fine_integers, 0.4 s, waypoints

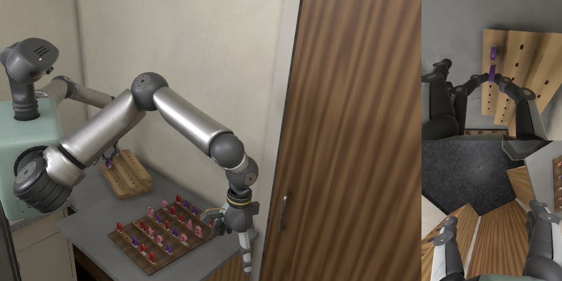R 501 -451 1297, 0 0 -100, 0 100 0, 126, tips 0 -75 145, 23 74 147, 0 74 147, -23 74 147. L 375 697 965, -7 -1 -100, 99 13 -7, 5, tips 0 12 144, 23 -77 145, 0 -11 146, -23 -84 143. Base. Camera 101 -1130 2006, 38 81 -45, 92 -40 5
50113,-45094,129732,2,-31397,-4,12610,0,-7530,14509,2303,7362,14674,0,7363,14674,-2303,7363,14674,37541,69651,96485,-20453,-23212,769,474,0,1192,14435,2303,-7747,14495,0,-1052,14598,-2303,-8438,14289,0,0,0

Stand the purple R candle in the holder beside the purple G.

50108,-45094,129732,1,-31395,-22,12610,0,-7528,14510,2303,7360,14675,0,7360,14675,-2303,7360,14675,37439,69525,96386,-20452,-23214,771,0,0,397,14132,2303,-7756,14487,0,323,13994,-2303,-8884,13979,16,16,-3
